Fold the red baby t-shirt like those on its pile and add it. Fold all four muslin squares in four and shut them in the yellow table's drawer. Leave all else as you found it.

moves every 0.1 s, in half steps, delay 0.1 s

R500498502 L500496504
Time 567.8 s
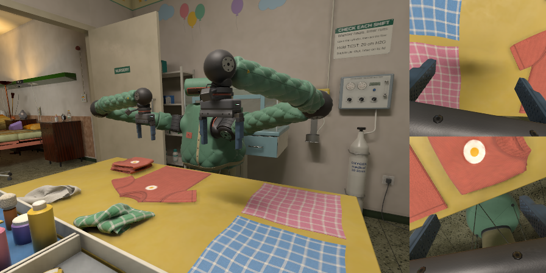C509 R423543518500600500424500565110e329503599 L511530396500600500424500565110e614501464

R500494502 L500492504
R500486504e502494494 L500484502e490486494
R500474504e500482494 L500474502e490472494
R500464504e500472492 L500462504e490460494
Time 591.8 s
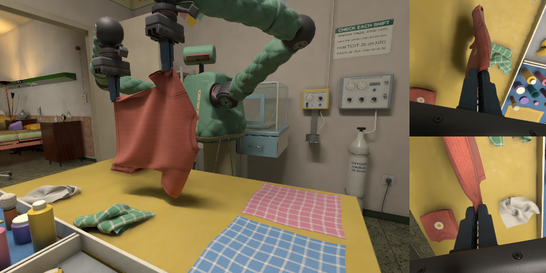C509 R424495430499600500449500414004e370463544 L475476401501600499450500414004e589434456

L500496506
R500496506
hold
R500496504
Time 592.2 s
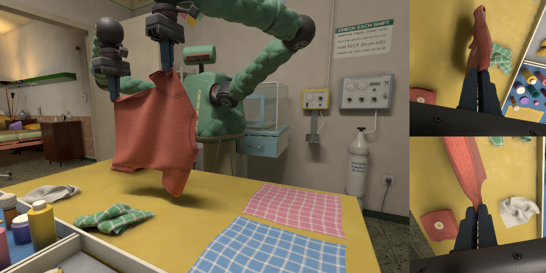C509 R424495431499600500449500414004e370463544 L475476401501600499450500414004e589435456

hold
hold
hold
hold
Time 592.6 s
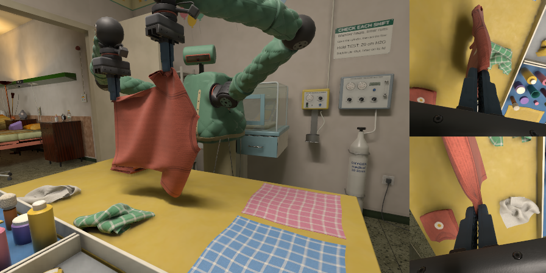C509 R424495431499600500449500414004e370463544 L475476401500600499449500414004e589435456

hold
hold
hold
hold
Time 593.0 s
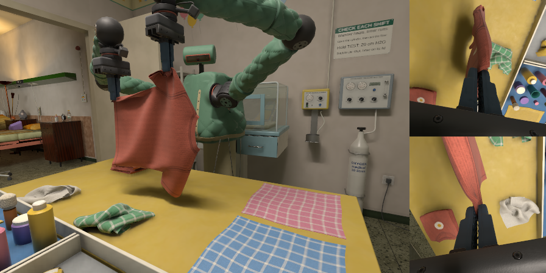C509 R424495431499600500449500414004e370463544 L475476401501600499449500414004e589435456

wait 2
R502506508 L502506508
R506518514 L506518512
R510532520 L512532516
R514540524500500498500 L516542522502500500500e512522496
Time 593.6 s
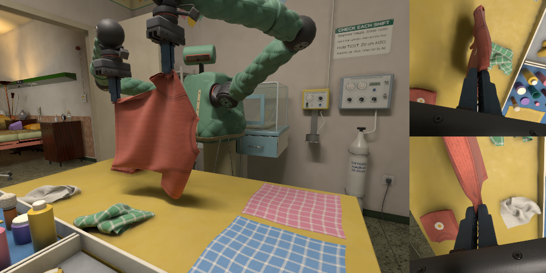C509 R424497432499600500449500414004e369464544 L475478402500600499450500414004e590436456

R516542530 L518544530e514520498
R516538536 L518538536e518524498
R518534540 L520532542e524540496
R520528540 L523530544e524550494
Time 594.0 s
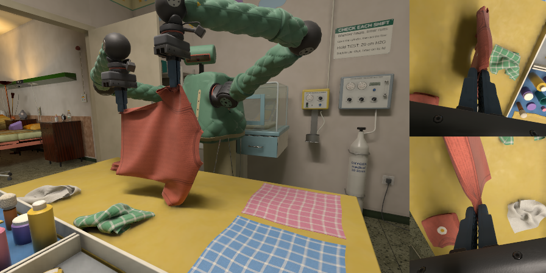C509 R427506437500600500449500414004e365470546 L479488407500600500450500414004e596440457

R522528540 L525530544
R522528540 L525526544
R522530542 L525528544
R520530542e494522502 L523528546
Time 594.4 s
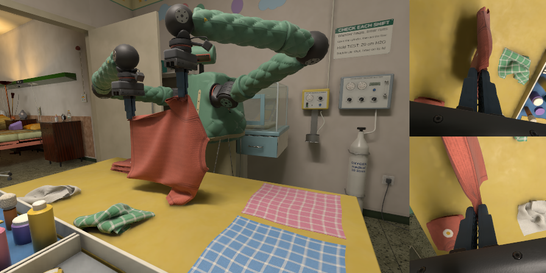C509 R432512445500600500449500414004e361474549 L484494415500600500450500414004e603449458

R520530538e494518504 L523530544
R520532538 L523532544
R520534538 L522534542
R520530538 L520532540
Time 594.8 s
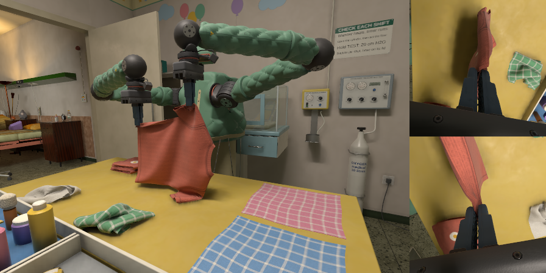C509 R436520452500600500449500414004e358477552 L489502424500600500450500414004e610455460

R518530538 L520532540
R518532538 L522532542
R518534536 L522530542e524520510
R520534536 L522532542
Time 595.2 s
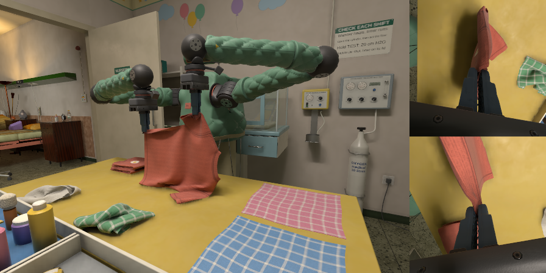C509 R440527460500600500449500414004e356482553 L494509432500600500450500414004e616461462

R520532536 L522532542
R518532536 L520534540
R518534536 L520534540e518540506
R518534536 L520534540e520538508
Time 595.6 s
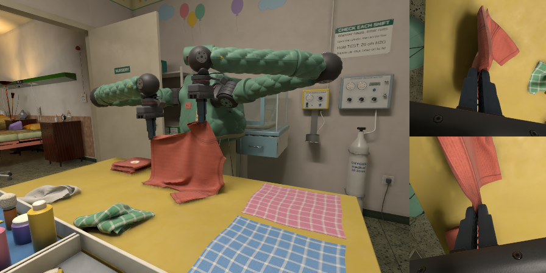C509 R445535467500600500449500414004e354486555 L498517440500600500449500414004e622466465

R518534536 L522536542
R518534536 L522534542
R520534536 L522534540
R520534536e504520498 L520536540
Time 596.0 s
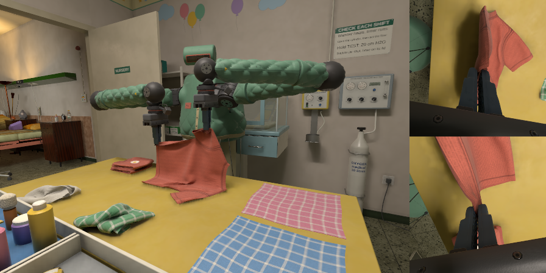C509 R449542473500600500449500414004e353491556 L503525448500600500450500414004e627474468

R518534536 L520536540
R516534534 L520536540
R518536534 L520536540
R518534532 L520536538
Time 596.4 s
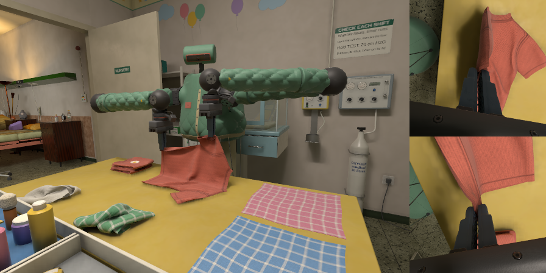C509 R453550480500600500449500414004e352495557 L507533455500600500450500414004e632479472

R516534532 L520536536
R516534532 L520538538
R514532528 L520538538
R514532526 L518538538
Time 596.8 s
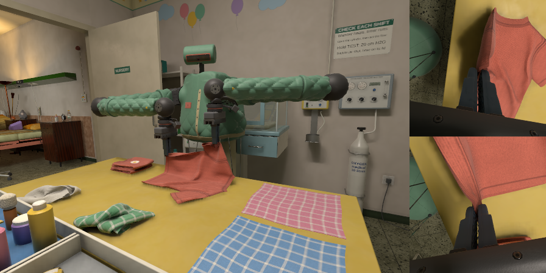C509 R456558486500600500449500414004e352500558 L512542463500600500449500414004e636484476

R514534526 L518538536
R514534528 L518538536
R512532526 L518540536
R512530524 L518540534
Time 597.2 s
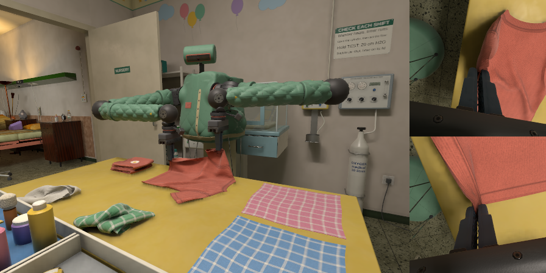C509 R459566491500600500449500414004e353505558 L516550470500600500450500414004e640488480

R510526520e506514496 L516534530
R508524518 L514530526
R506516512 L510522518
R504508510 L506512514
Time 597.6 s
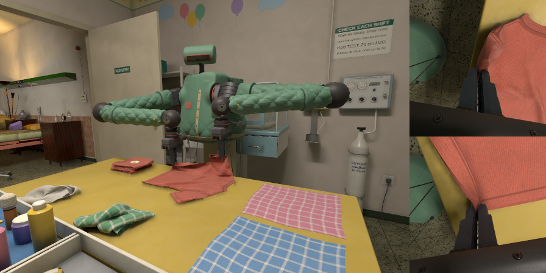C509 R462572495500600500449500414004e353508559 L519559476500600500450500414004e644492484

R500504506
hold
hold
R500496502
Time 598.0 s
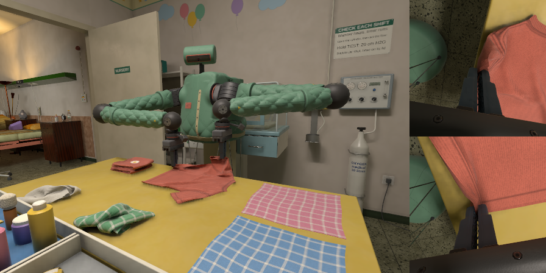C509 R462574496500600500449500414004e353509559 L520560477500600500450500414004e644493485

hold
L500498504
hold
L500500504
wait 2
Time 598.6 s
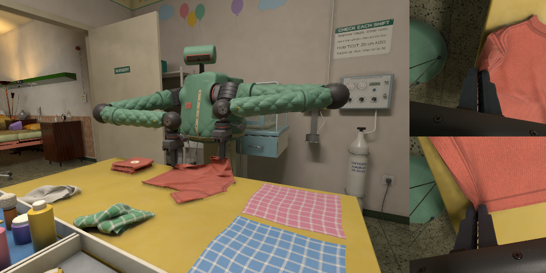C509 R462574496500600500449500414004e353509559 L520561477500600500450500414004e644493485

L500496502
hold
R500496502 L498494498
L496490494
R498494500 L490486486
R498494500 L486484476498500502500
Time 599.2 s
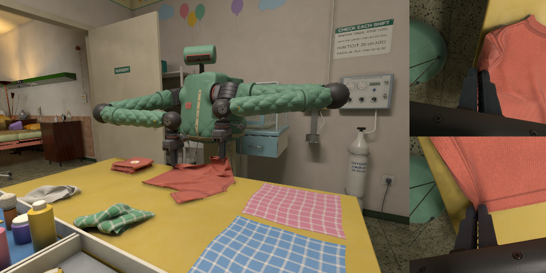C509 R462573496500600500449500414004e353509559 L519560476500600500450501414004e644492484

R498494500 L482484468
R498494500 L482488468
R498496498 L480492468
R498498498 L480498468
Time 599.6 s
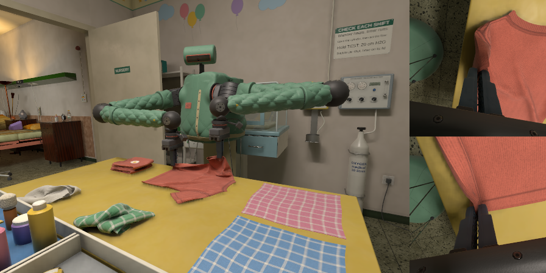C509 R461573495500600500449500414004e353509559 L516558469500600500450500414004e641490481

R498498500498498500500 L480504468
R498498500 L482508470
R498500500 L482510470
R498502498 L482514472
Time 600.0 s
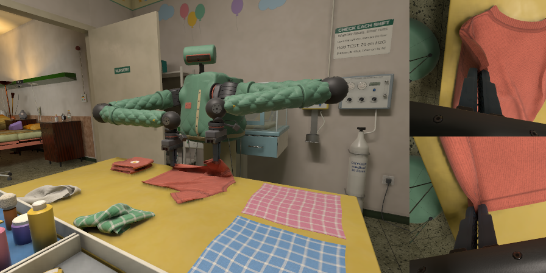C509 R461573494500600500450500413004e353508559 L512559462500600500449500414004e636487476

R496502498 L482518474
R496502498 L482520474
R498502498 L484520474
R498504500 L486524476
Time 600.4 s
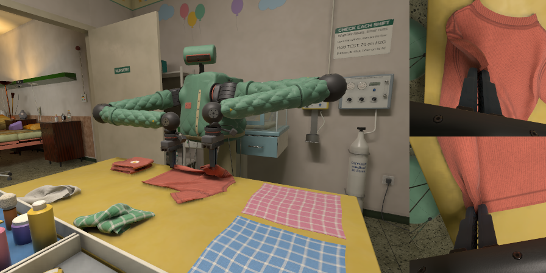C509 R460574494500600500450500413004e353509559 L508564456500600500450500414004e631484471

R498504500 L486528478
R498504500 L488528482e474504476
R498502500 L490528486
R500502500 L492526490
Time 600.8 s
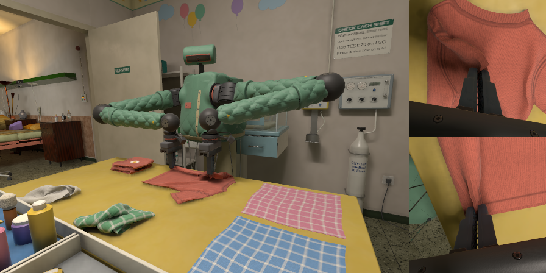C509 R460575493500600500450500413004e353510559 L505570451500600500450500414004e627484467

R500502500 L494518492
L496512496
L498506498
hold
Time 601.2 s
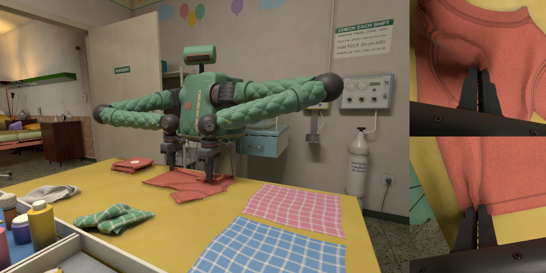C509 R460576493500600500450500413004e353510559 L504575449500600500449500414004e624484465

hold
R500498502
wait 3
L500494502
R500498502
hold
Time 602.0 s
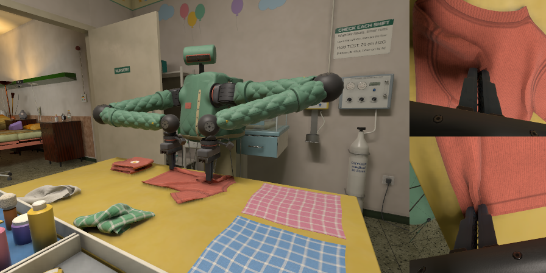C509 R460576493500600500450500413004e353510559 L504575449500600500449499414004e624484465

hold
hold
R498498500500500502505 L498498500500500500505
R496498496500502502514 L496498496500500500514
R496498494 L494500494
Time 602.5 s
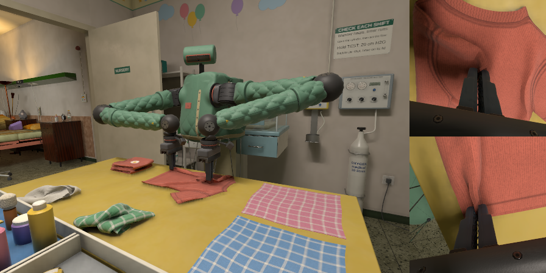C509 R460577492500600500450500413004e353510559 L504575449500600500449500414004e624484465

R496498494500500500511 L496500494500500500515
R496498496 L496500494
R496498496500500500509 L496498496500500500509
R496498494 L494498496
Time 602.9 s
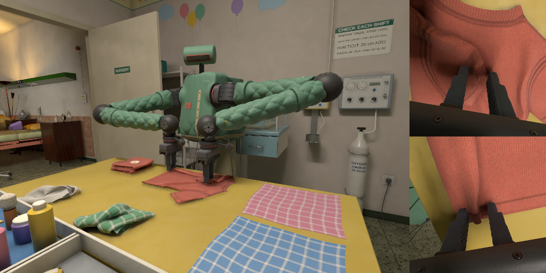C509 R459577491499600500450500414027e354510559 L503576447500600500449500414026e623484464

R496498494 L496498496
L498498498
hold
R500498504
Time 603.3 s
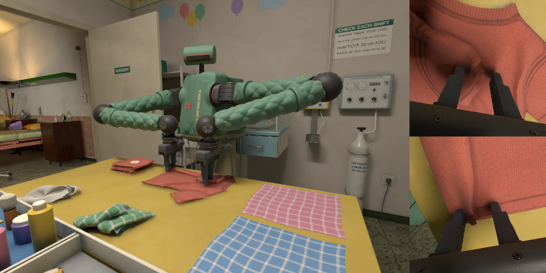C509 R458577489499600500449500414036e354510558 L502576445500600500449500414035e622484463

hold
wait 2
R498484500 L498484500500500498500
R498468498 L496470498
R494450492500500498500 L492452494
